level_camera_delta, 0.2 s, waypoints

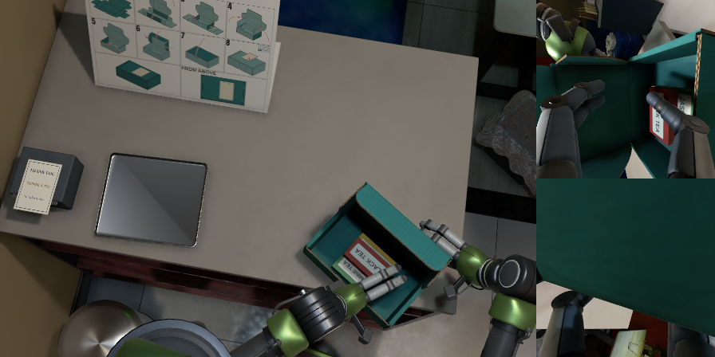R 322 1227 254, -66 47 59, -33 -89 33, 36, tips 0 -27 146, 12 26 147, -12 26 146. L 243 1236 168, 81 41 41, -37 91 -19, 58, tips 0 38 145, 12 -37 147, -12 -37 147. Base. Camera 1365, 0 96 29, 100 0 0

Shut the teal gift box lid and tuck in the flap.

R512489518497494509499t500500500i500500501m500501500 L487503450500500500501t500500500i500500500m500500500 B500500500
